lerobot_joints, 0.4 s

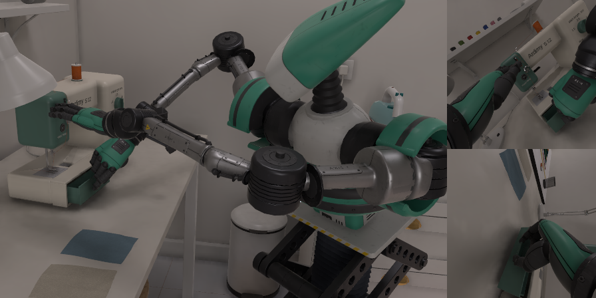R joints 62 127 -66 134 73 -16 -15, 434 -462 46, 32 -44 -84, 80 60 -1, 18, tips 14 23 124, 14 69 125, 6 45 63, -10 42 56, -22 42 51. L joints 107 -18 -81 62 71 -26 14, 497 -407 185, 16 -55 -82, -23 79 -58, 29, tips 55 -104 75, 26 -140 101, 4 -154 100, -18 -144 97, -40 -123 85. Torso joints 106. Camera 920 606 554, -61 -72 -33, -77 63 5
{"right_j1.pos": 62.5, "right_j2.pos": 126.8, "right_j3.pos": -66.0, "right_j4.pos": 133.6, "right_j5.pos": 72.6, "right_j6.pos": -15.7, "right_j7.pos": -15.2, "right_grip.pos": 19, "right_thumb_x.pos": 14.4, "right_thumb_y.pos": 23.4, "right_thumb_z.pos": 123.8, "right_index_x.pos": 14.5, "right_index_y.pos": 68.7, "right_index_z.pos": 125.3, "right_middle_x.pos": 6.5, "right_middle_y.pos": 44.9, "right_middle_z.pos": 63.0, "right_ring_x.pos": -10.4, "right_ring_y.pos": 42.2, "right_ring_z.pos": 56.2, "right_little_x.pos": -21.8, "right_little_y.pos": 41.7, "right_little_z.pos": 51.1, "left_j1.pos": 106.8, "left_j2.pos": -18.1, "left_j3.pos": -81.5, "left_j4.pos": 62.4, "left_j5.pos": 70.9, "left_j6.pos": -25.7, "left_j7.pos": 13.6, "left_grip.pos": 30, "left_thumb_x.pos": 55.3, "left_thumb_y.pos": -103.8, "left_thumb_z.pos": 74.5, "left_index_x.pos": 26.2, "left_index_y.pos": -140.5, "left_index_z.pos": 100.7, "left_middle_x.pos": 4.3, "left_middle_y.pos": -154.3, "left_middle_z.pos": 100.4, "left_ring_x.pos": -17.5, "left_ring_y.pos": -144.4, "left_ring_z.pos": 97.2, "left_little_x.pos": -39.8, "left_little_y.pos": -122.9, "left_little_z.pos": 85.0, "t1.pos": 105.6}

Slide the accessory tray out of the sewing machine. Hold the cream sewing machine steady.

{"right_j1.pos": 63.1, "right_j2.pos": 127.3, "right_j3.pos": -66.4, "right_j4.pos": 134.4, "right_j5.pos": 71.6, "right_j6.pos": -15.9, "right_j7.pos": -14.3, "right_grip.pos": 21, "right_thumb_x.pos": 14.4, "right_thumb_y.pos": 22.4, "right_thumb_z.pos": 123.8, "right_index_x.pos": 14.6, "right_index_y.pos": 70.6, "right_index_z.pos": 125.5, "right_middle_x.pos": 6.5, "right_middle_y.pos": 44.9, "right_middle_z.pos": 62.9, "right_ring_x.pos": -10.1, "right_ring_y.pos": 42.0, "right_ring_z.pos": 56.3, "right_little_x.pos": -21.2, "right_little_y.pos": 40.8, "right_little_z.pos": 51.7, "left_j1.pos": 108.6, "left_j2.pos": -17.3, "left_j3.pos": -83.7, "left_j4.pos": 63.4, "left_j5.pos": 71.8, "left_j6.pos": -24.6, "left_j7.pos": 16.1, "left_grip.pos": 31, "left_thumb_x.pos": 55.2, "left_thumb_y.pos": -103.8, "left_thumb_z.pos": 75.1, "left_index_x.pos": 26.9, "left_index_y.pos": -143.1, "left_index_z.pos": 97.3, "left_middle_x.pos": 3.2, "left_middle_y.pos": -154.2, "left_middle_z.pos": 100.9, "left_ring_x.pos": -17.4, "left_ring_y.pos": -144.6, "left_ring_z.pos": 97.1, "left_little_x.pos": -39.9, "left_little_y.pos": -123.4, "left_little_z.pos": 84.6, "t1.pos": 105.9}
